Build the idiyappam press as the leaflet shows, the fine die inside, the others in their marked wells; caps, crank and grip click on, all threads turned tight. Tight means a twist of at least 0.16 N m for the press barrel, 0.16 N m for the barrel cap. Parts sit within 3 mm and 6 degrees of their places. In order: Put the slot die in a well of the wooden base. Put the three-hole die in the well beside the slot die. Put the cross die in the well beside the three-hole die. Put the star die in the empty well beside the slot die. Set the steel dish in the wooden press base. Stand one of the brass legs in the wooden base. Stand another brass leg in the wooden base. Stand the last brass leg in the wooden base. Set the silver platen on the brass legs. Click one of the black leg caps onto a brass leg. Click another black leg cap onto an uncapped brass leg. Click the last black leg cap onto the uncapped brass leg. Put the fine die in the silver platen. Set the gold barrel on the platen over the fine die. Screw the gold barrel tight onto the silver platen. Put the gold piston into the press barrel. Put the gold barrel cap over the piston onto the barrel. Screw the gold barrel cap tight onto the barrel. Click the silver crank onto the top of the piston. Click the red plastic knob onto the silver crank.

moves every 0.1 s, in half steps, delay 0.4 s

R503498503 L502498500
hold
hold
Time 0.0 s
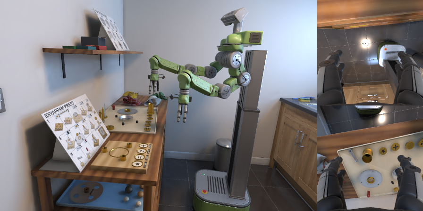C516 R492583654500600500479500402126t518426647i518574647m482574647r482426647e567536665 L540602545500600500521500598126t518574647i518426647m482426647r482574647e608563574

L503498503
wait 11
B500501500
B501505502
B503512505
B505520507
B506527509
B507534512
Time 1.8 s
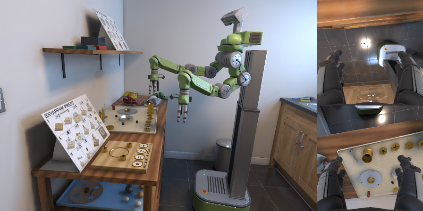C516 R492583654500600500479500402126t518426647i518574647m482574647r482426647e567536665 L540602545500600500521500598126t518574647i518426647m482426647r482574647e608563574

B509540514
R503498495 B510545516
B511549518
B511553519
B512557520
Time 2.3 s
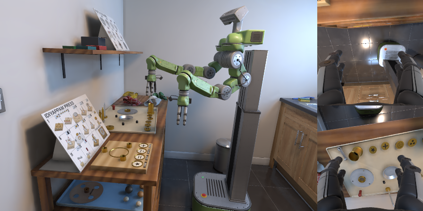C516 R485583637500600500482500402126t518426647i518574647m482574647r482426647e561536652 L537602530500600500518500598126t518574647i518426647m482426647r482574647e604563563

B513560521
B513562523
B513563523
B513564523
B514563523
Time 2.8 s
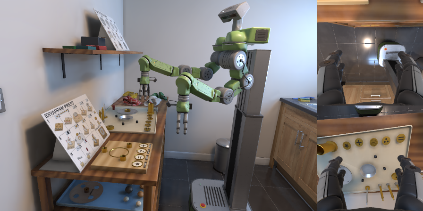C516 R474583600500600500489500401126t518426647i518574647m482574647r482426647e549536621 L532602497500600500511500599126t518574647i518426647m482426647r482574647e598563535

B514562522
B513560521
B512557520
B511553519
B511549518
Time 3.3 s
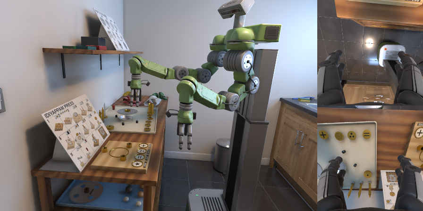C516 R463583553500600500497500400126t518426647i518574647m482574647r482426647e536536582 L530602456500600500503500600126t518574647i518426647m482426647r482574647e592563500

B510545516
B509539514
B507533512
B506526510
B504520507
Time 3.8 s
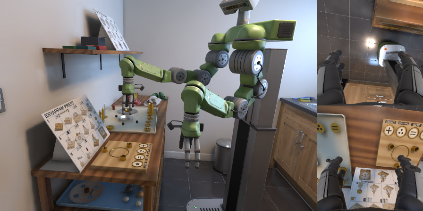C516 R457583517500600500504500400126t518426647i518574647m482574647r482426647e527536547 L531602424500600500496500600126t518574647i518426647m482426647r482574647e589563469

B503512504
B501505502
hold
hold
hold
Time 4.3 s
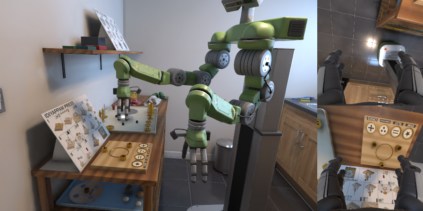C516 R455583494500600500508500400126t518426647i518574647m482574647r482426647e524536527 L532602404500600500492500600126t518574647i518426647m482426647r482574647e589563452

hold
hold
E494500
E472500
E440501
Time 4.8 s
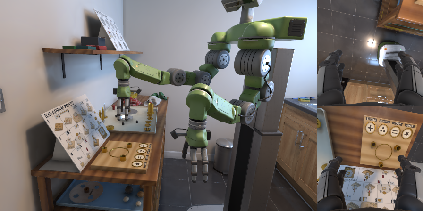C516 R455583493500600500508500400126t518426647i518574647m482574647r482426647e524536525 L532602403500600500492500600126t518574647i518426647m482426647r482574647e589563450

E405501
E380501
E370501
E377502
E401501
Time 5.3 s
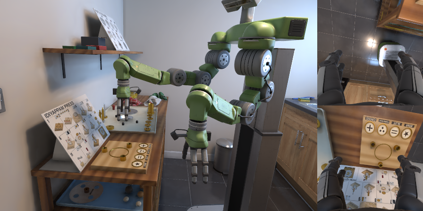C516 R455583493500600500508500400126t518426647i518574647m482574647r482426647e523536525 L532602403500600500492500600126t518574647i518426647m482426647r482574647e589563450

E437501
R503498504
hold
hold
hold
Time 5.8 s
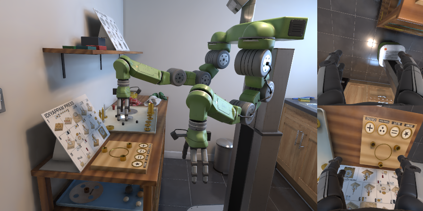C516 R455583493500600500508500400126t518426647i518574647m482574647r482426647e523536525 L532602403500600500492500600126t518574647i518426647m482426647r482574647e589563450

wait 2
R511506520500492500500t500502500i500498500m500498500r500502500
R519514540500484500500t500508500i500492500m500492500r500508500
R526528563500476500500t500512500i500488500m500488500r500512500
R533536578500470500500t500511500i500489500m500489500r500511500
R538546586500466500500t500508500i500489500m500489500r500511500
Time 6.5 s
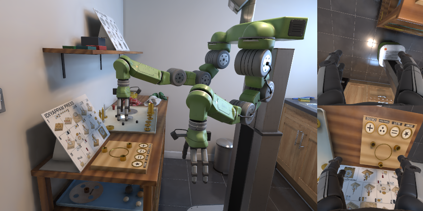C516 R455583493500600500508500400126t518426647i518574647m482574647r482426647e523536525 L532602403500600500492500600126t518574647i518426647m482426647r482574647e589563450

R539548588500464500500t500506500i500489500m500489500r500511500
R539550588500462500500t500505500i500489500m500489500r500511500
R539550588502462499500t500505500i500489500m500489500r500511500
R539552588502464499500t500507499i500489497m500489497r500511497
R538552586501464497500t500508500i500489493m500489493r500511493
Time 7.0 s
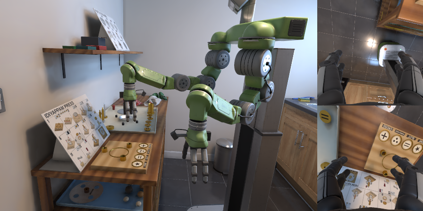C516 R461591509500600500530500405104t518440647i518560647m482560647r482440647e532546535 L532602403500600500492500600126t518574647i518426647m482426647r482574647e589563450

R538552586501464497500t500509500i500488488m500488488r500512488
R538552586500462500500t500509497i500489486m500489486r500511486
R538552586500462500500t500509493i500496493m500496493r500504493
R538552585502464499500t500508491i500497495m500497495r500503495e543520528
R533550578502466499500t500510488e537516524
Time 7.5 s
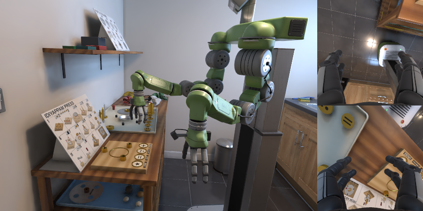C516 R471605531500600500560500420077t518450647i518542644m482542644r482458644e546557547 L532602403500600500492500600126t518574647i518426647m482426647r482574647e589563450

R530546568500470500500t500511494i500495498m500495498r500505498e531514519
R522534550500478500500t500517497i500480491m500480491r500520491e521512514
R514520531503486501500t500497501i500500499m500500499r500500499e513508506
R507508515t500497496i500504501m500504501r500496501e505504503
hold
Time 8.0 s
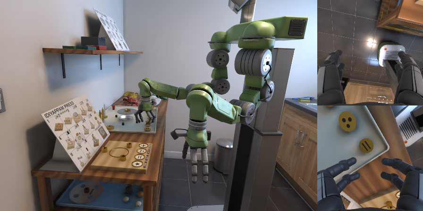C516 R480617552500600500581500442054t518462639i518532632m482532632r482468632e557563555 L532602403500600500492500600126t518574647i518426647m482426647r482574647e589562450

hold
hold
hold
hold
R504498501
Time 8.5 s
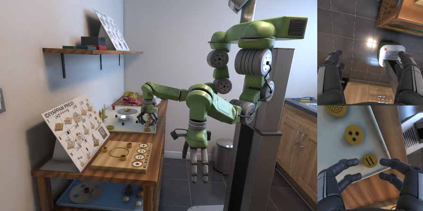C516 R483624561500600500589500455044t518469632i518529630m482529630r482471630e561565557 L532602403500600500492500600126t518574647i518426647m482426647r482574647e589562450

hold
hold
hold
hold
hold
hold
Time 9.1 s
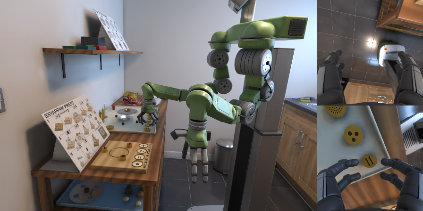C516 R484624561500600500589500454045t518469630i518530631m482530631r482470631e561565557 L532602403500600500492500600126t518574647i518426647m482426647r482574647e589562450

hold
hold
R501518502
R499538504497500499500
R501544504
R501536502
R503520501
R503506501
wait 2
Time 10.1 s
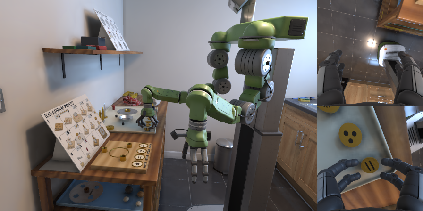C516 R484631561501600499589499454045t518469630i518530631m482530631r482470631e560567557 L532602403500600500492500600126t518574647i518426647m482426647r482574647e589562450

Rt500505500i500497500m500497500r500503500
Rt500510500i500491500m500491500r500509500
Rt500513500i500488500m500488500r500512500
Rt500510500i500488500m500488500r500512500
Rt500502501i500496500m500496500r500504500
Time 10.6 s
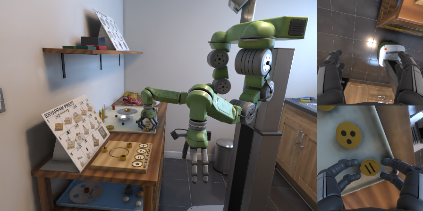C516 R484633561500600499589499454045t518469630i518530631m482530631r482470631e560568557 L532602403500600500492500600126t518574647i518426647m482426647r482574647e589562450

Rt500497498i500496497m500495497r500503497
Rt500500497i500493495m500491495r500507495
Rt500502496i500490494m500489494r500510494
R502498499t500501498i500494497m500494496r500508496
R501486497t500501499m500494497
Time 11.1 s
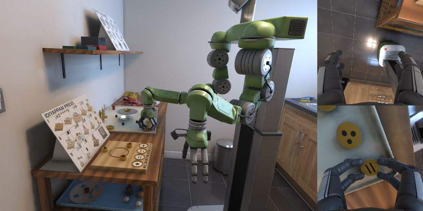C516 R483632561500600499589499454027t518479632i518522632m482523632r482478632e560568557 L532602403500600500492500600126t518574647i518426647m482426647r482574647e589562450

R501472489i500495498m500495497
R500468466
R498472442
R497478417500502500500t500502499i500494497m500494497r500510495
R496480403t500503499i500493497m500493497r500511495
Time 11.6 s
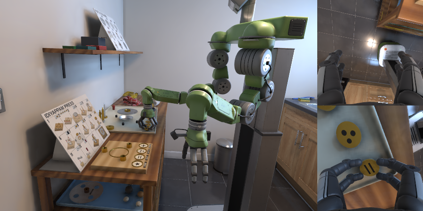C516 R483631561500600499589499454028t519476630i518521630m482521630r482476631e560568557 L532602403500600500492500600126t518574647i518426647m482426647r482574647e589562450

R496482396500502500500t500504498i500492496m500492496r500512494
R498484396500502500500
R498488396
R498490396498502501500
R498490396498502501500e476488459
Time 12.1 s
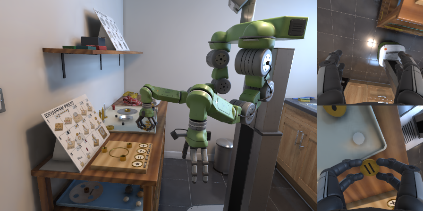C516 R483625542500600500589500453028t519477630i518521630m482521630r482477631e559566553 L532602403500600500492500600126t518574647i518426647m482426647r482574647e589562450

R496490396498502501500e473486456
R496492396498502501500e472484452
R496496396
R496494394499502503500
R498496396
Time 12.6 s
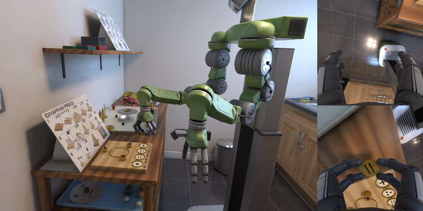C516 R481622514500600500588500452028t519477629i518521630m482521630r482477631e554565543 L532602403500600500492500600126t518574647i518426647m482426647r482574647e589562450

R498498396498502501500
R497498398498502501500t500503499
R497498406498502501500
R497500419
R498502442
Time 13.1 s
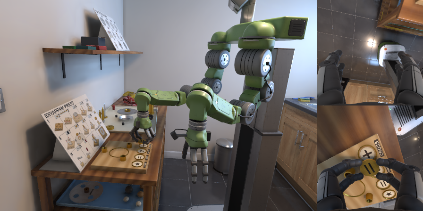C516 R480622486500600501587500450028t519477629i518521630m482521630r482477631e546561529 L532602403500600500492500600126t518574647i518426647m482426647r482574647e589563450

R499502465
R500502485
hold
Ri500492497
hold
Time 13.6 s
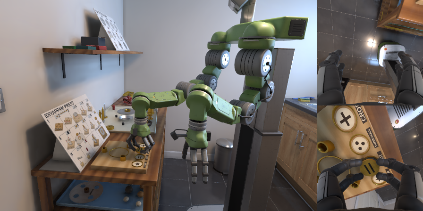C516 R479622465500600501586500449028t519477630i518521630m482521630r482477631e539553514 L532602403500600500492500600126t518574647i518426647m482426647r482574647e589563450

hold
Rt500501500i500495498m500495498r500509496
R503498503
hold
Rr500509495
R501498504
